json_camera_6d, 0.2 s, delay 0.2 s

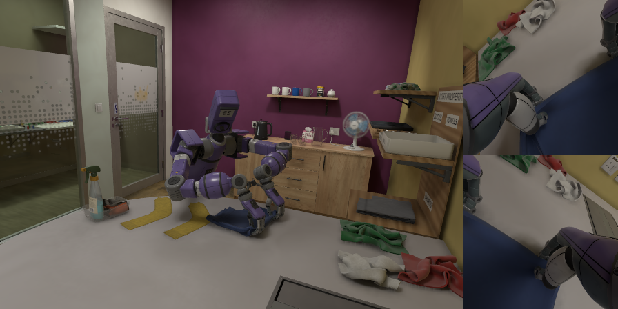R 97 329 1241, -15 94 30, 79 30 -54, 4, tips 17 43 120, 20 62 124, 4 63 123, -13 63 122. L 198 304 1379, -16 94 29, -81 -29 50, 3, tips 18 -43 120, 21 -62 124, 5 -62 124, -12 -62 122. Base. Camera 617, 4 -97 -22
{"right": {"position": [0.097, 0.329, 1.241], "rotation": [0.597, -0.160, 0.786, 0.789, 0.296, -0.539], "gripper": 0.004, "thumb": [0.017, 0.043, 0.120], "index": [0.020, 0.062, 0.124], "middle": [0.004, 0.063, 0.123], "ring": [-0.013, 0.063, 0.122]}, "left": {"position": [0.198, 0.304, 1.379], "rotation": [-0.559, 0.159, -0.814, -0.814, -0.294, 0.502], "gripper": 0.003, "thumb": [0.018, -0.043, 0.120], "index": [0.021, -0.062, 0.124], "middle": [0.005, -0.062, 0.124], "ring": [-0.012, -0.062, 0.122]}, "base": [0.000, 0.000, 0.000]}

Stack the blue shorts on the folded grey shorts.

{"right": {"position": [0.093, 0.330, 1.244], "rotation": [0.597, -0.153, 0.788, 0.790, 0.286, -0.543], "gripper": 0.000, "thumb": [0.019, 0.066, 0.108], "index": [0.020, 0.042, 0.117], "middle": [0.005, 0.053, 0.121], "ring": [-0.013, 0.059, 0.121]}, "left": {"position": [0.194, 0.303, 1.381], "rotation": [-0.559, 0.161, -0.813, -0.815, -0.286, 0.504], "gripper": 0.000, "thumb": [0.019, -0.064, 0.110], "index": [0.020, -0.044, 0.118], "middle": [0.005, -0.051, 0.121], "ring": [-0.012, -0.057, 0.121]}, "base": [0.000, 0.000, 0.000]}
